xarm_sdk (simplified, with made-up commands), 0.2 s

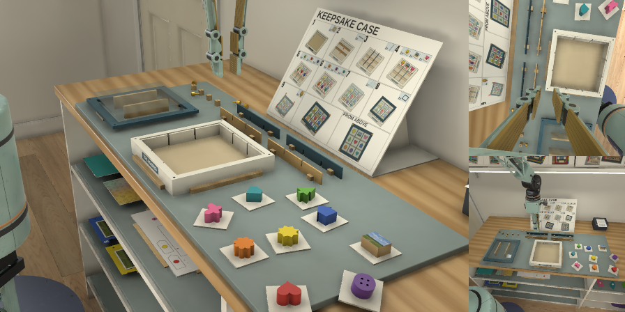R 269 -584 189, -1 0 -100, -77 64 0, 30. Base. Camera -879 -1059 546, 84 33 -43, 37 -93 0
arm.set_servo_cartesian([269.2, -584.2, 188.8, 179.7, -0.2, -129.9])
arm.set_gripper_position(145)
base.move(0.0, 0.0, 0.0)

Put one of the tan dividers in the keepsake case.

arm.set_servo_cartesian([276.3, -585.7, 176.8, 180.0, 0.0, -129.7])
base.move(0.1, 0.1, 0.0)
